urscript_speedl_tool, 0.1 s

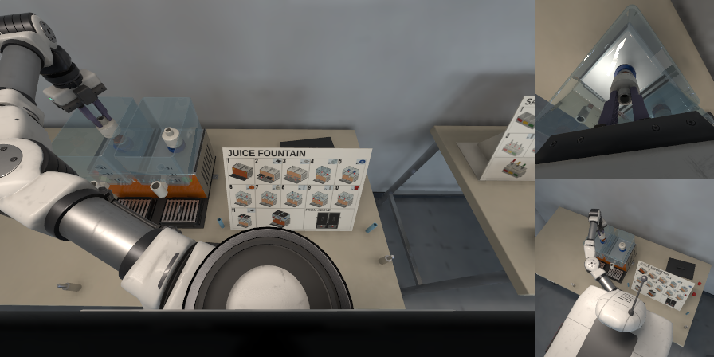R -481 433 473, 0 100 -1, 51 0 86, 21. Base. Head 0 58. Camera 726, 0 85 53, 100 0 0

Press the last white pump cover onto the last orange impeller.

speedl(in_tool([0.003, 0.004, 0.038, 0.00, 0.00, 0.00]), a=5)
rq_move(254)
set_base([0.000, 0.000, 0.00])
set_head([0.00, 0.00])
